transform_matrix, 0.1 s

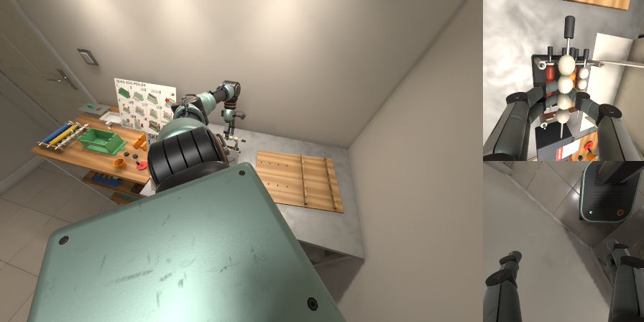R 224 -277 905, -3 -12 -99, -7 99 -12, 126, tips 0 -75 146, 12 74 147, -12 74 147. L 277 679 981, -24 -31 -92, -59 -71 39, 13, tips 0 15 146, 12 -15 147, -12 -16 147. Base. Head 66 52. Camera 81 71 1589, 25 55 -79, 91 -41 0
right matrix: -0.997 -0.066 -0.029 0.224 -0.062 0.991 -0.118 -0.277 0.037 -0.116 -0.993 0.905; gripper: 0.126; thumb: 0.000 -0.075 0.146; index: 0.012 0.074 0.147; middle: -0.012 0.074 0.147
left matrix: 0.773 -0.586 -0.243 0.277 -0.634 -0.710 -0.306 0.679 0.007 0.391 -0.921 0.981; gripper: 0.013; thumb: 0.000 0.015 0.146; index: 0.012 -0.015 0.147; middle: -0.012 -0.016 0.147
base: 0.000 0.000 0.000
head: 1.149 0.916

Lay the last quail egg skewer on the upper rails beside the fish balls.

right matrix: -0.997 -0.066 -0.030 0.224 -0.062 0.991 -0.117 -0.277 0.037 -0.115 -0.993 0.905
left matrix: 0.769 -0.588 -0.252 0.266 -0.639 -0.707 -0.302 0.686 0.000 0.393 -0.919 0.980; gripper: 0.000; thumb: 0.000 0.003 0.141; index: 0.012 -0.005 0.144; middle: -0.012 -0.008 0.144
head: 1.146 0.916
